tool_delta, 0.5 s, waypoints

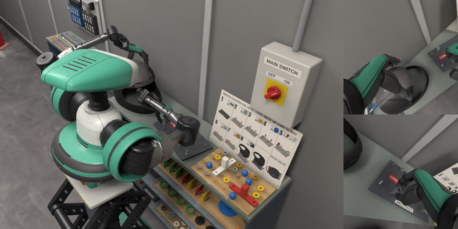R -43 1015 1230, 2 100 -1, 86 -1 51, 14, tips 15 31 124, 24 61 126, 6 59 125, -11 43 56, -22 42 51. L -185 784 1400, -1 100 0, -86 -1 -51, 96, tips 15 12 123, 21 -106 124, 4 -106 125, -13 -107 122, -28 -104 102. Base. Camera 1095, 0 62 78, 100 0 0

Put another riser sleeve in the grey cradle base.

R500500507500500500486t501507498i500493497m500498499r500500500l500500500 L500500499 B500500500
